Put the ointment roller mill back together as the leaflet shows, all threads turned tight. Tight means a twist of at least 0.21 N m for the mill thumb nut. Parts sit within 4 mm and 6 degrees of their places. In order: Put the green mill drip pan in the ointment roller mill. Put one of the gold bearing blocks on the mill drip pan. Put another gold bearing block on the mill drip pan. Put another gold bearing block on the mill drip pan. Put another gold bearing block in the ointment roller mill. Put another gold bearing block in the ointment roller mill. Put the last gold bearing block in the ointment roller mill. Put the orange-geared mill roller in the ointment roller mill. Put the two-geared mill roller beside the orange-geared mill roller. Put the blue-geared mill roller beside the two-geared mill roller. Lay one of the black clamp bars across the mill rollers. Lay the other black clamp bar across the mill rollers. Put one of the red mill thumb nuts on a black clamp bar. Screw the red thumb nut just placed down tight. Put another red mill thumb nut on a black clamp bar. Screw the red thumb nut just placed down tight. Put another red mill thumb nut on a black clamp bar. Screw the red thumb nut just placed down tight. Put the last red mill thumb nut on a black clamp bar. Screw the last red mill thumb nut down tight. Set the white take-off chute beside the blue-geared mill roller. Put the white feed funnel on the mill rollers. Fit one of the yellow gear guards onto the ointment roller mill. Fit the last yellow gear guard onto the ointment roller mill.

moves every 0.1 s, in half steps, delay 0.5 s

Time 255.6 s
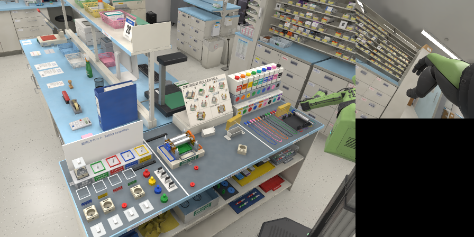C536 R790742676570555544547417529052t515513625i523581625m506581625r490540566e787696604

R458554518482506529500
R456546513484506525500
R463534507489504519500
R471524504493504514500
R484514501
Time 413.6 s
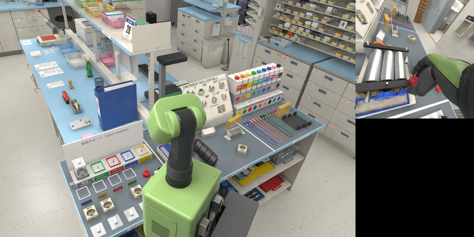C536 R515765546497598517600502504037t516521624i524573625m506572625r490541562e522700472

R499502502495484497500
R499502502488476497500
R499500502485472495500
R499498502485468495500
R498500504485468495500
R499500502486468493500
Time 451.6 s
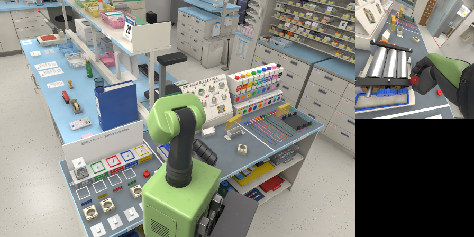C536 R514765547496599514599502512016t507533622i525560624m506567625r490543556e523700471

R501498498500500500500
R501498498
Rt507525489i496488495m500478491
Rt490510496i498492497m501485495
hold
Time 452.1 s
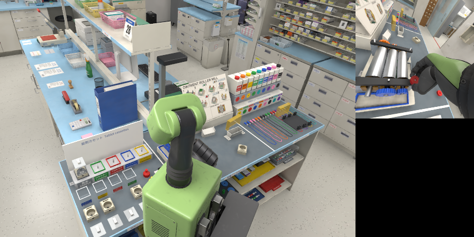C536 R515765547496599514599502514016t508532623i525560625m507567625r490543556e523700471

R485498495i499491497m500489495
Ri499491498m499487495
Rt494505496i499492498
Rt494496500i500498500m500494497r500500502
Rt491480505i501511503m500506500r500498506
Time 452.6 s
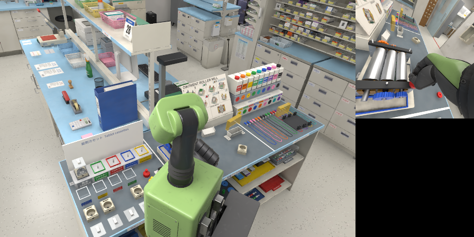C536 R517766547497599514599502513000t529552616i522556623m505558623r490543556e524700471

Rt490468507i501519504m500514501r500499507
Rt489466508i501518503m500514501r500500507
Rt487465507i501510501m500511500r500499505
Rt489481502i501503499m500504500
R504500502t496498500i500500499m501500500
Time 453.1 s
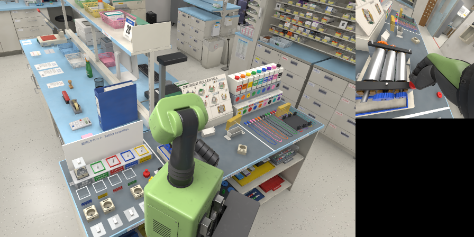C536 R517765547497599514599501513000t528551616i522556624m506558625r490543557e523700472

Rt500505500i500499499m500498500
Rt502507500
hold
hold
Rt500502501i500499500
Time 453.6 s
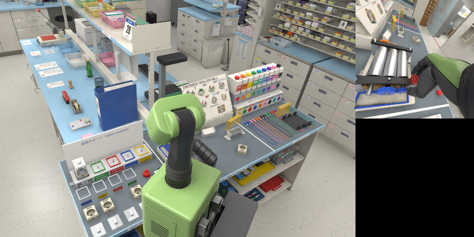C536 R514765547496599514599502514046t514513624i523574627m506574625r490540566e523700471

R498496499
R498484499501502498500
R500468500500502496500
R500450500499500493500
R506436501497500492500t500497500i500503500m500503500
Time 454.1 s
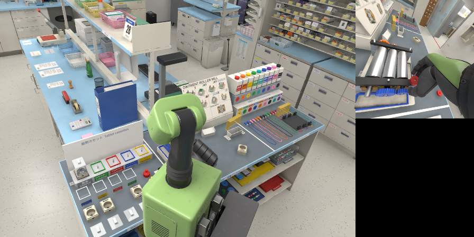C536 R515765547496599514599502514038t515520624i523573626m506572625r490540566e523700471

R528424511487498490500
R552416520475494486500
R567414522468492487500
R570414515467492491500
R570414506465494495500
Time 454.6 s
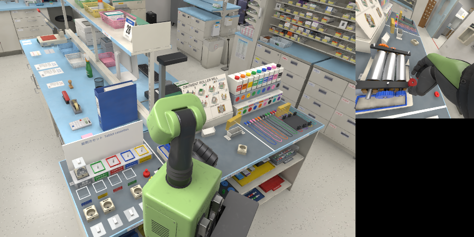C536 R515759547499599514599499513036t515521625i523572626m506572625r490540566e525700472

R569418499465492499500
R563428497469492501500
R551446495477492502500
R528470497487496500500
hold
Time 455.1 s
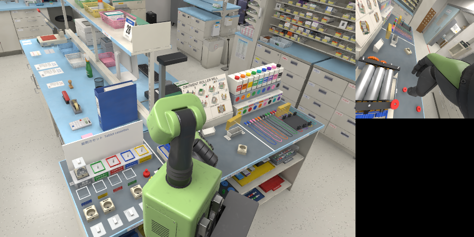C536 R530735550509599490598493520042t515518625i523575626m506575625r490540566e529685481

hold
R498500499
hold
R500500500500500500500 B500500504
B501500511
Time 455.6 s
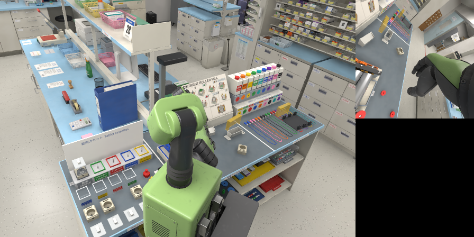C536 R543721549509595470597499526042t515518625i523575626m506575625r490540566e532676485

B503500521
R494500499 B504500529
B504500537
B505500544
B506500551
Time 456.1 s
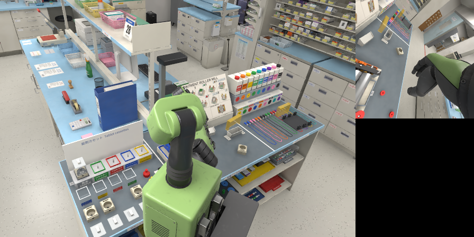C536 R541721549509595470596499526042t515518625i523575626m506575625r490540566e530676485

R498498499 B507500557
B507500563
B508501569
R497500497 B509501573
B509501577
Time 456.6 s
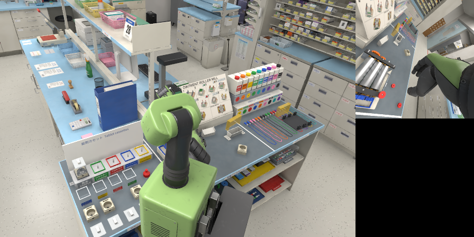C536 R518721551513595471593499537042t515518625i523575626m506575625r490540566e515676486

B509501579
B510501582
B510501584
B510501584
R499498498500498500500 B510501584
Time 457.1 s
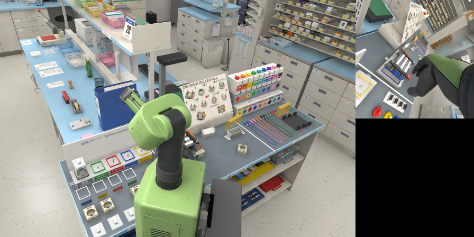C536 R469721547519595475581499558042t515518625i523575626m506575625r490540566e482676483

R499498498 B510501584
B509501581
B509501578
B509501575
B508501571
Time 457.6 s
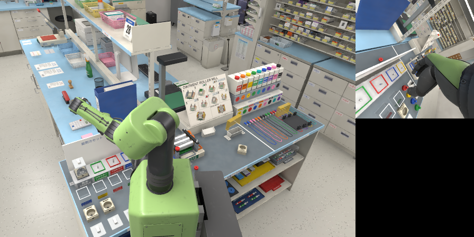C536 R404721522527595483558499582042t515518625i523575626m506575625r490540566e434677463

B507501566
R502498502 B507501561
B507501553
B506501547
R502500502 B504501540
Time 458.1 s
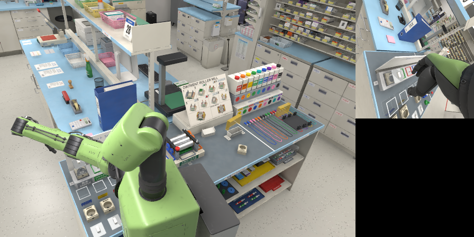C536 R357721483531595491531499595042t515518625i523575626m506575625r490540566e403677437

R502500502500502500500 B503501532
B503501524
B502501517
R500500502 B501500508
B505501500
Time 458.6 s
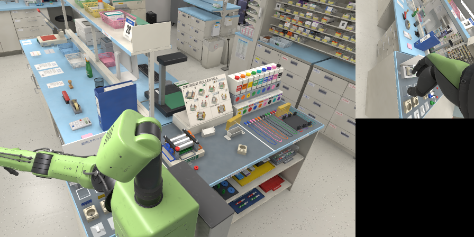C536 R334721451532595497512499599042t515518625i523575626m506575625r490540566e390677418

B517500492
B532500483
R493502493 B545499474
R491504493 B555499470
B560498468
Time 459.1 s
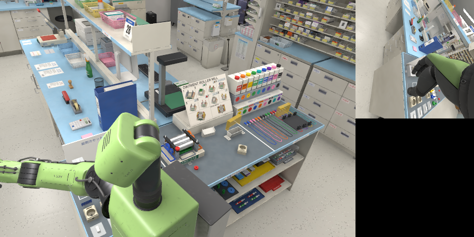C536 R326721437532595500505499600042t515518625i523575626m506575625r490540566e384677408

B559498468
B553498471
B544499477
B531499484
R504498500 B515499491
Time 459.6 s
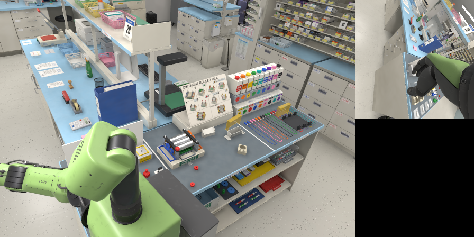C536 R315721434532595498511499599042t515518625i523575626m506575625r490540566e369676400

B505499495
B504499494
B509499488
B514499480
B519499473
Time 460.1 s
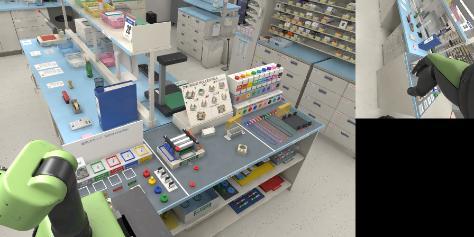C536 R304721434532595495519499598042t515518625i523575626m506575625r490540566e358676397

R494502498 B524499466
B528498459
R504498504 B531498452
B535498448
B539497444
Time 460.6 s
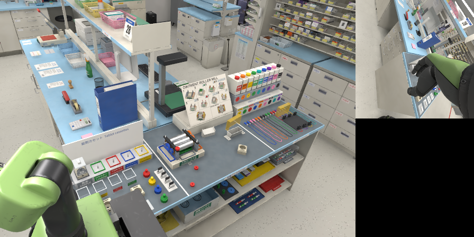C536 R306721440531595494524499597042t515518625i523575626m506575625r490540566e357676400

B542497437
B545497433
R501500502 B548496431
B550496425
R501500502 B552496423
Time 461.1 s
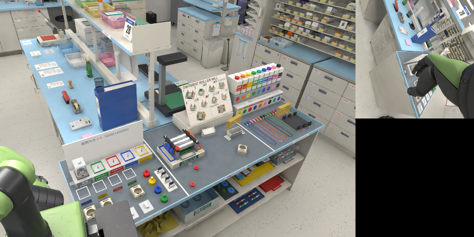C536 R313721458529595488540499591042t515518625i523575626m506575625r490540566e356676411

B553495421
B555495417
B556495417
R501502502 B556495418
B556495416
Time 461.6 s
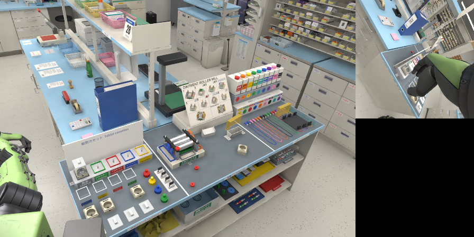C536 R329721483526595481563499578042t515518625i523575626m506575625r490540566e358676426

B557495415
B556495417
B555495418
B553495420
B552495423
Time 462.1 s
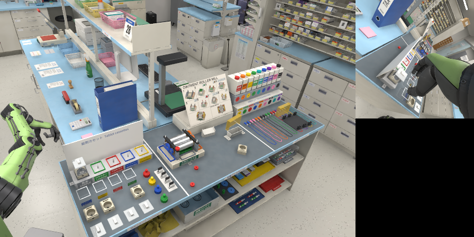C536 R356721505518595474584499554042t515518625i523575626m506575625r490540566e366676442

B549495428
B548496432
B545496437
B542497441
B538497446
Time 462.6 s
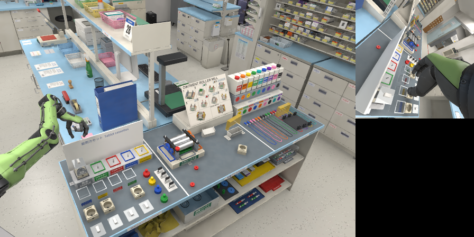C536 R388721517509595469597499525042t515518625i523575626m506575625r490540566e379676454

R500500500 B534498453
R500498498 B531498458
R498498498 B527498465
B523499471
B519499478
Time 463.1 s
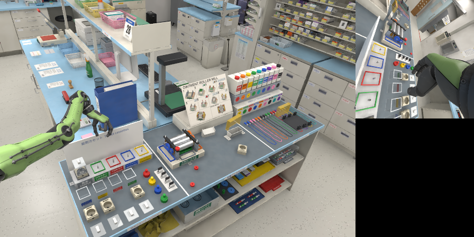C536 R417721520501595468600499499042t515518625i523575626m506575625r490540566e391676461

B514499483
R498498500 B510499488
R498498498 B505499494
B504499497
B509499496
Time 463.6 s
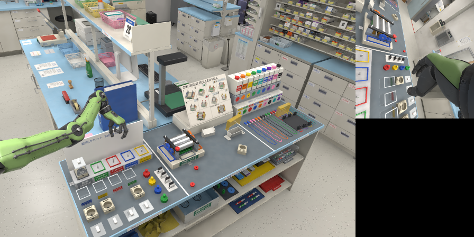C536 R434721518496595468599499484042t515518625i523575626m506575625r490540566e398676463

B519499494
B531499495
B541500498
B550500498
B557500495
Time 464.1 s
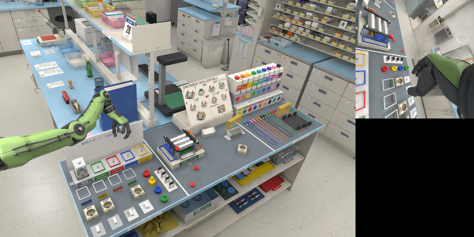C536 R437721518495595469598499481042t515518625i523575626m506575625r490540566e399676466

B563500492
B567500490
B568501489
B568501488
B566501487
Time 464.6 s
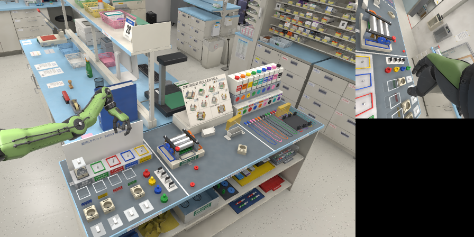C536 R434721530493595469597499476042t515518625i523575626m506575625r490540566e393676482

B562501485
B556501486
B548501487
B539501489
B529501491
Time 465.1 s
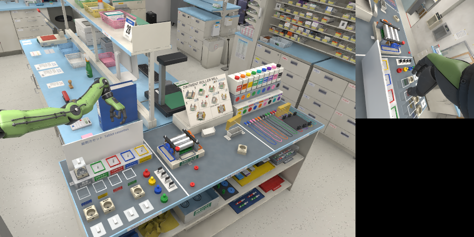C536 R424721556492595469596499471042t515518625i523575626m506575625r490540566e381676509

B518501493
B508501495
hold
hold
hold
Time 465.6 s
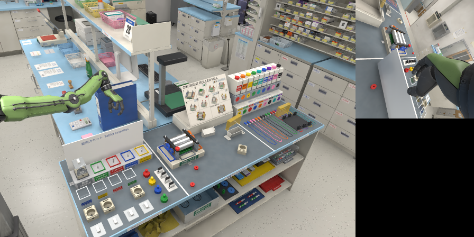C536 R419721574491595469595499467042t515518625i523575626m506575625r490540566e374676526

hold
hold
R503516506503494493500 B500500500
R510532508506488487500
R512546512510484478500
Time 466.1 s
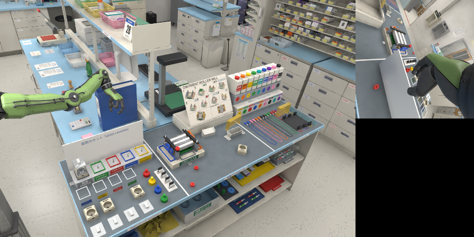C536 R419721575490595470594499466042t515518625i523575626m506575625r490540566e374676529

R515554516514482473500
R509562517518480473500
R501566516520476476500
R488574510521474480500
R476578502522472484500
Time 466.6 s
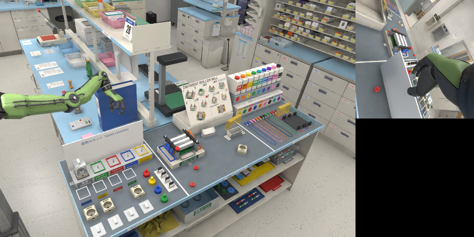C536 R421726577498596472596493471042t515518625i523575626m506575625r490540566e374681526

R464578494519472491500
R459568487515474495500
R465550486514480498500
R472532489510486500500
R485516495504492501500
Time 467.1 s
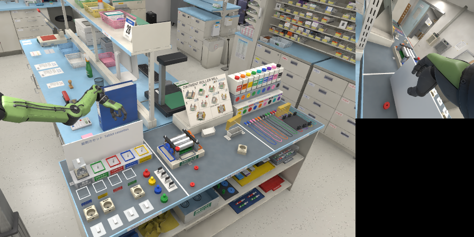C536 R422741581522597488596477487042t515518625i523575626m506575625r490540566e376691517

R494506499
hold
hold
hold
hold
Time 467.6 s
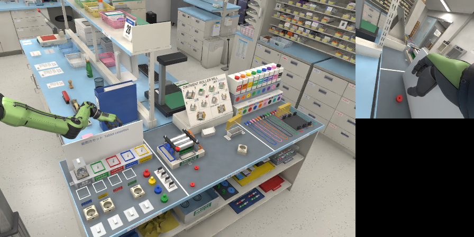C536 R413757579527596508596473504042t515518625i523575626m506575625r490540566e381700501

hold
hold
hold
R500498498
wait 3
R515504505498504500500
R530508511494508503500
R543514513491514508500
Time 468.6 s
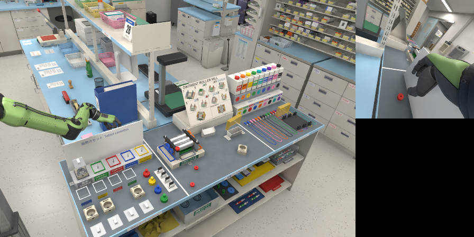C536 R413757579527596508596473504042t515518625i523575626m506575625r490540566e381700501

R549520512488516512500
R541526505486516515500
R528530495485514519500
R512532486485512521500
R499532480486510523500
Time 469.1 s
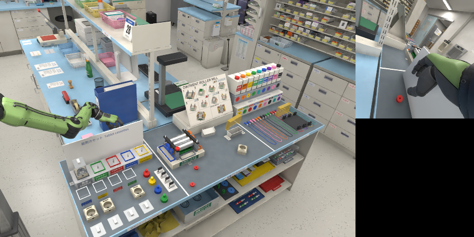C536 R419759580525597502597476500042t515518625i523575626m506575625r490540566e377699507

R488530478487506520500
R485522482491504516500
R490512490495502509500
R495502495
hold
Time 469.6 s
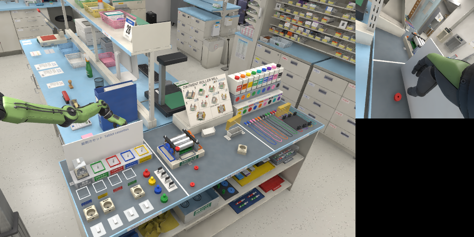C536 R424767578506599487599493490042t515518625i523575626m506575625r490540566e367693523

hold
R500500498500500500500
R500508500e500508500
R500522500e500522500
R500538500e500538500
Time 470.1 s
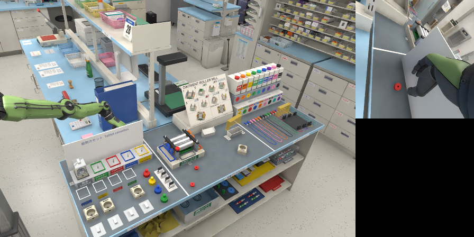C536 R422770576498598483599500488042t515518625i523575626m506575625r490540566e364690528

R500550500e500546498
R500556500e498548498
R500554502e498548498
R500548502e500546500
R500546502e500546500
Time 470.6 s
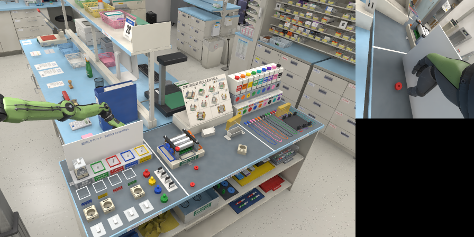C536 R422775575498599483599500488042t515518625i523575626m506575625r490540566e364694528

R502546502e500546500
R502542502e502544500
R502532502e502542500
R500516502
hold
